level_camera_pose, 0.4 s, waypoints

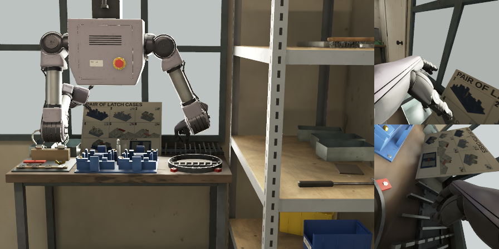R -16 515 2326, 11 94 33, -91 -4 41, 11, tips 15 34 124, 22 60 125, 5 59 125, -11 40 66, -27 38 59. L -535 333 2292, 21 61 76, 88 22 -42, 96, tips 15 12 123, 26 -105 124, 5 -106 125, -16 -106 122, -40 -102 103. Base. Camera 589, 0 18 98, 100 -1 0
R496629832511594533409496541011t500500500i500500500m500500500r500500500l500500500 L366583823521561576588522458096t500500500i500500500m500500500r500500500l500500500 B500500500

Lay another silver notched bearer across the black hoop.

R511632845495594534400496497011
